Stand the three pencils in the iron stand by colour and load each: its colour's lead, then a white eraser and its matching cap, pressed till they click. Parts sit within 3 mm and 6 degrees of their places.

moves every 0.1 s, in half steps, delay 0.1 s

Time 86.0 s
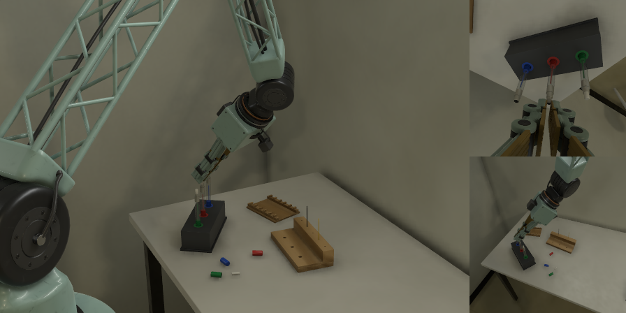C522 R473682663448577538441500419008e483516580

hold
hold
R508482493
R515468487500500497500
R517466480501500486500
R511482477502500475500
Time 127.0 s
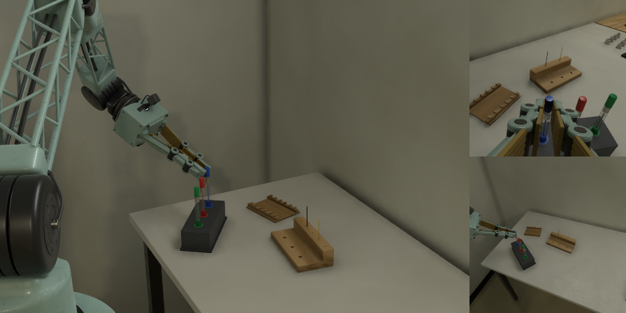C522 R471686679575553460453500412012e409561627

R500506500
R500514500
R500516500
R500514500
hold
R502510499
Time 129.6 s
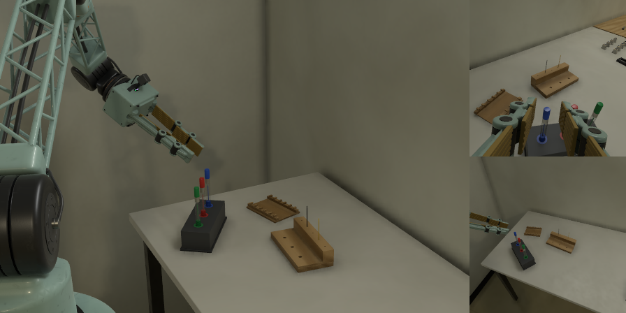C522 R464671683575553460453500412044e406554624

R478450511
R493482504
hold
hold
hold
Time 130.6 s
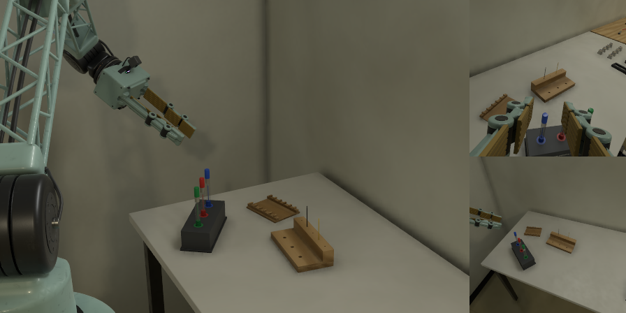C522 R460663685575553460453500412045e403550622

hold
hold
hold
hold
hold
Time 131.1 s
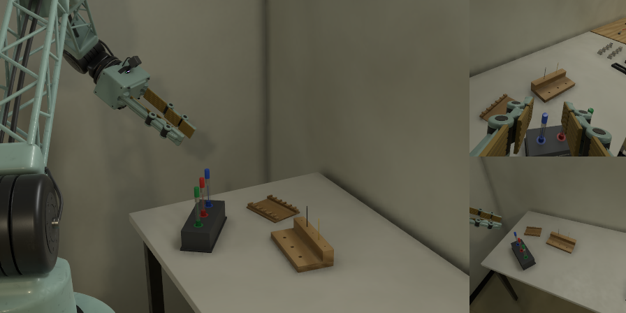C522 R460663685575553460453500412045e403550622

done
